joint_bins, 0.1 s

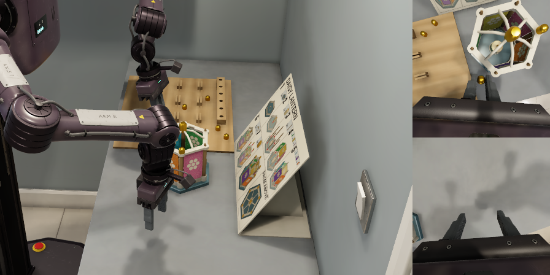R joints 66 44 -87 86 -74 -16 140, 481 -231 95, -1 0 -100, -19 -98 0, 64. L joints 83 44 -107 121 -66 -29 153, 404 131 160, 25 -4 -97, -17 -99 0, 16. Torso joints 852. Base. Camera 768 -1345 1123, -12 82 -57, 98 18 4

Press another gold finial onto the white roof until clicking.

128 128 128 128 128 128 128 147 133 121 134 119 122 137 127 1 128 128 128 128
